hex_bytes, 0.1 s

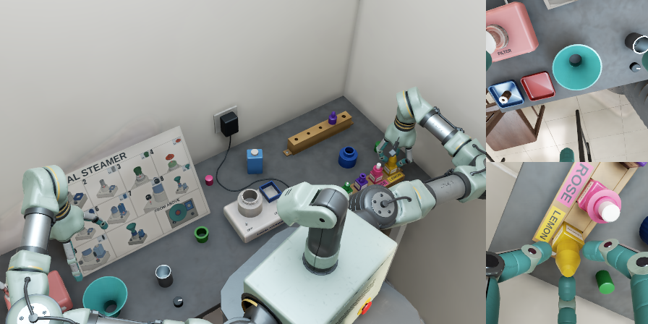R 449 1284 1071, 0 100 0, -54 0 84, 34, tips 0 -25 147, 22 13 147, -22 13 147. L -419 1093 650, 0 100 0, 70 0 72, 142, tips 0 82 147, 71 -41 147, -71 -41 147. Base. Camera 1378, -1 77 64, 100 2 0

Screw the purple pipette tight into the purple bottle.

8108637797FE7FE771BBA800800800800800800800800800800800800800800800000800800800800800800800800800800800800
